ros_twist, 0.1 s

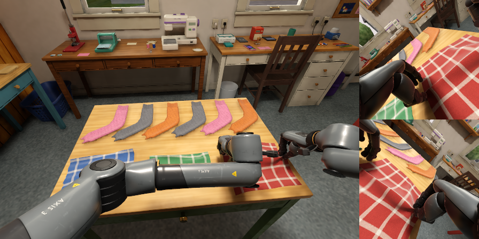R 494 -439 165, 0 0 -100, 100 6 0, 0, tips 15 34 123, 23 47 124, 6 46 123, -14 43 56. L 503 -227 155, 1 -1 -100, -100 5 -1, 29, tips 17 -24 123, 26 -69 125, 6 -69 125, -13 -41 67. Base. Head -5 41. Camera 134 -8 688, 75 -7 -66, -9 -100 0

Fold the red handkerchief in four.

right_twist: {linear: {x: 0.000, y: 0.000, z: 0.000}, angular: {x: 0.00, y: 0.00, z: 0.00}}
right_gripper: {position: 0.000}
right_thumb: {thumb_x: 0.000, thumb_y: 0.000, thumb_z: 0.000}
right_index: {index_x: 0.000, index_y: 0.000, index_z: 0.000}
right_middle: {middle_x: 0.000, middle_y: 0.000, middle_z: 0.000}
right_ring: {ring_x: 0.000, ring_y: 0.000, ring_z: 0.000}
left_twist: {linear: {x: -0.010, y: -0.029, z: -0.008}, angular: {x: 0.00, y: 0.00, z: 0.00}}
left_gripper: {position: 0.029}
left_thumb: {thumb_x: 0.000, thumb_y: 0.000, thumb_z: 0.000}
left_index: {index_x: 0.000, index_y: 0.000, index_z: 0.000}
left_middle: {middle_x: 0.000, middle_y: 0.000, middle_z: 0.000}
left_ring: {ring_x: 0.000, ring_y: 0.000, ring_z: 0.000}
cmd_vel: {linear: {x: 0.000, y: 0.000}, angular: {z: 0.00}}
head: {pan: 0.00, tilt: 0.00}
